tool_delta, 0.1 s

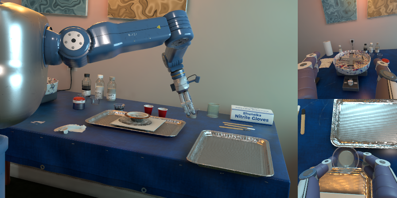R 203 300 1331, 42 90 -10, -22 0 -98, 45, tips 0 -36 146, 12 27 147, -12 25 146. L -728 126 1426, 18 7 98, 97 16 -19, 126, tips 0 75 145, 12 -74 147, -12 -74 147. Camera 414, 2 20 98, 100 -8 0

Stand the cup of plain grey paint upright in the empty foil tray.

R526508516492499516485t500506499i500494499m500497499 L500500500
